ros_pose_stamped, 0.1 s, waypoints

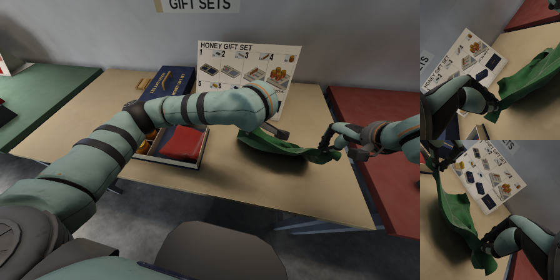R 444 -241 158, -1 3 -100, 98 20 0, 0, tips 13 31 104, 19 40 105, 4 39 106. L 466 -26 158, 0 3 -100, -99 14 0, 0, tips 12 -32 106, 18 -41 105, 4 -41 106. Base. Camera 163 17 511, 56 16 -81, 22 -97 -4
right_pose: {position: {x: 0.4436, y: -0.2407, z: 0.1584}, orientation: {x: -0.632, y: -0.775, z: -0.008, w: 0.011}}
right_gripper: {position: 0.0000}
right_thumb: {thumb_x: 0.0128, thumb_y: 0.0310, thumb_z: 0.1044}
right_index: {index_x: 0.0195, index_y: 0.0398, index_z: 0.1048}
right_middle: {middle_x: 0.0040, middle_y: 0.0392, middle_z: 0.1056}
left_pose: {position: {x: 0.4656, y: -0.0261, z: 0.1580}, orientation: {x: -0.655, y: 0.756, z: 0.010, w: 0.008}}
left_gripper: {position: 0.0000}
left_thumb: {thumb_x: 0.0120, thumb_y: -0.0322, thumb_z: 0.1057}
left_index: {index_x: 0.0176, index_y: -0.0415, index_z: 0.1053}
left_middle: {middle_x: 0.0042, middle_y: -0.0411, middle_z: 0.1061}
base: {forward: 0.0000, left: 0.0000, turn_left: 0.000}

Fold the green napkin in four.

right_pose: {position: {x: 0.4577, y: -0.2388, z: 0.2145}, orientation: {x: -0.625, y: -0.781, z: -0.001, w: 0.001}}
right_thumb: {thumb_x: 0.0144, thumb_y: 0.0503, thumb_z: 0.0967}
right_index: {index_x: 0.0158, index_y: 0.0284, index_z: 0.0993}
right_middle: {middle_x: 0.0042, middle_y: 0.0324, middle_z: 0.1016}
left_pose: {position: {x: 0.4757, y: -0.0222, z: 0.2146}, orientation: {x: -0.651, y: 0.759, z: 0.000, w: -0.001}}
left_thumb: {thumb_x: 0.0150, thumb_y: -0.0564, thumb_z: 0.0957}
left_index: {index_x: 0.0160, index_y: -0.0267, index_z: 0.0984}
left_middle: {middle_x: 0.0042, middle_y: -0.0340, middle_z: 0.1026}
base: {forward: 0.0001, left: -0.0010, turn_left: 0.000}
